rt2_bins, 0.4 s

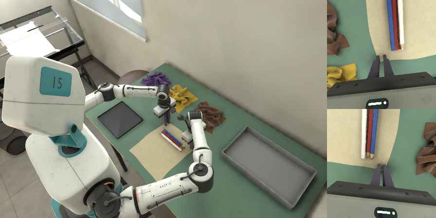R 542 -158 13, 1 0 -100, 100 -1 1, 9. L 550 63 13, 1 0 -100, -100 1 -1, 13. Base. Camera 82 -532 1025, 40 52 -76, 74 -67 -7

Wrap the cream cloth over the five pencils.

0 125 128 128 128 129 128 251 125 127 128 128 129 128 244 128 128 128
